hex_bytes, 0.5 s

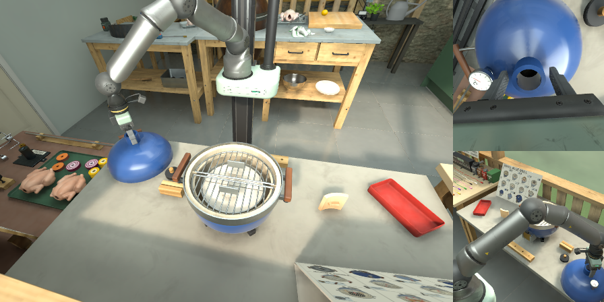R -410 514 663, 0 100 0, 51 0 -86, 72. Base. Camera 644, -3 68 73, 100 4 0

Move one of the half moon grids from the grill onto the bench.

8C292F51C7F77D277B590800800800
